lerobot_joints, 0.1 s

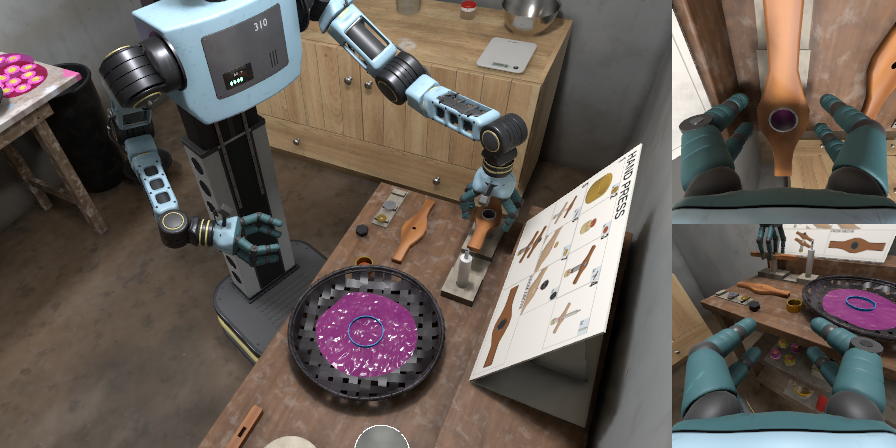R joints -48 -4 15 122 91 -60 -10, 306 -146 881, 66 71 -24, 73 -68 0, 55, tips 19 -36 131, 19 35 131, -19 35 131, -19 -36 131. L joints 51 10 -21 50 23 -97 28, 602 235 887, 0 0 -100, -95 -32 0, 74, tips 19 45 131, 19 -45 131, -19 -45 131, -19 45 131. Torso joints 757. Base. Camera 1025 -522 1745, -55 42 -72, 67 74 -8
{"right_j1.pos": -48.4, "right_j2.pos": -3.8, "right_j3.pos": 14.6, "right_j4.pos": 122.4, "right_j5.pos": 91.4, "right_j6.pos": -59.7, "right_j7.pos": -10.1, "right_grip.pos": 49, "right_thumb_x.pos": 18.6, "right_thumb_y.pos": -36.1, "right_thumb_z.pos": 130.8, "right_index_x.pos": 18.6, "right_index_y.pos": 35.3, "right_index_z.pos": 130.6, "right_middle_x.pos": -18.6, "right_middle_y.pos": 35.3, "right_middle_z.pos": 130.6, "right_ring_x.pos": -18.6, "right_ring_y.pos": -36.0, "right_ring_z.pos": 130.6, "left_j1.pos": 51.0, "left_j2.pos": 9.9, "left_j3.pos": -20.7, "left_j4.pos": 50.1, "left_j5.pos": 22.5, "left_j6.pos": -97.3, "left_j7.pos": 27.8, "left_grip.pos": 66, "left_thumb_x.pos": 18.6, "left_thumb_y.pos": 45.1, "left_thumb_z.pos": 131.0, "left_index_x.pos": 18.6, "left_index_y.pos": -45.0, "left_index_z.pos": 131.1, "left_middle_x.pos": -18.6, "left_middle_y.pos": -44.7, "left_middle_z.pos": 130.9, "left_ring_x.pos": -18.6, "left_ring_y.pos": 44.7, "left_ring_z.pos": 131.1, "t1.pos": 756.6, "forward.pos": 0.0, "left.pos": 0.0, "turn_left.pos": 0.0}

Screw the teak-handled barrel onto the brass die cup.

{"right_j1.pos": -48.4, "right_j2.pos": -3.8, "right_j3.pos": 14.6, "right_j4.pos": 122.4, "right_j5.pos": 91.4, "right_j6.pos": -59.7, "right_j7.pos": -10.2, "right_grip.pos": 50, "right_thumb_x.pos": 18.6, "right_thumb_y.pos": -36.2, "right_thumb_z.pos": 130.7, "right_index_x.pos": 18.6, "right_index_y.pos": 35.7, "right_index_z.pos": 130.6, "right_middle_x.pos": -18.6, "right_middle_y.pos": 35.7, "right_middle_z.pos": 130.6, "right_ring_x.pos": -18.6, "right_ring_y.pos": -36.4, "right_ring_z.pos": 130.6, "left_j1.pos": 51.0, "left_j2.pos": 9.9, "left_j3.pos": -20.7, "left_j4.pos": 49.8, "left_j5.pos": 22.5, "left_j6.pos": -97.1, "left_j7.pos": 27.7, "left_grip.pos": 64, "left_thumb_x.pos": 18.6, "left_thumb_y.pos": 42.1, "left_thumb_z.pos": 131.0, "left_index_x.pos": 18.6, "left_index_y.pos": -42.1, "left_index_z.pos": 131.1, "left_middle_x.pos": -18.6, "left_middle_y.pos": -41.8, "left_middle_z.pos": 130.9, "left_ring_x.pos": -18.6, "left_ring_y.pos": 41.9, "left_ring_z.pos": 131.1, "t1.pos": 756.6, "forward.pos": 0.1, "left.pos": 0.0, "turn_left.pos": 0.0}
